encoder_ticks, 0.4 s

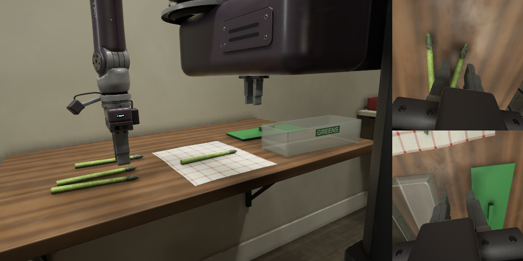R joints 1 37 19 105 0 18 -92, 432 -195 150, 1 0 -100, 100 0 1, 30. L joints 14 38 41 98 5 3 -112, 363 262 59, 0 -1 -100, -100 7 0, 26. Torso joints 867. Base. Camera -251 383 250, 86 -45 -22, -47 -88 -4
2060,2467,2262,3245,2053,2258,1004,30,2205,2483,2510,3162,2101,2085,768,26,867,0,0,2048

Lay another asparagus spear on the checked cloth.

2060,2462,2260,3247,2052,2263,1005,30,2320,2492,2500,3137,2072,2108,673,26,864,0,0,2048
